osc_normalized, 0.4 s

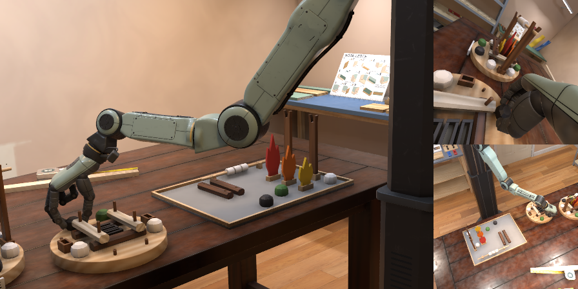R 658 347 968, 0 0 -100, 54 84 0, 31, tips 20 31 148, 31 81 149, 8 82 150, -14 52 68. Base. Camera -618 1059 1504, 70 -67 -25, -70 -71 -5

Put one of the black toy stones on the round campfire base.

[-0.001, -0.001, -0.039, 0.000, 0.000, 0.000, 0.71, 0.000, 0.000, 0.000, 0.000, 0.000, 0.000, 0.000, 0.000, 0.000, 0.000, 0.000, 0.000, 0.000, 0.000, 0.000]
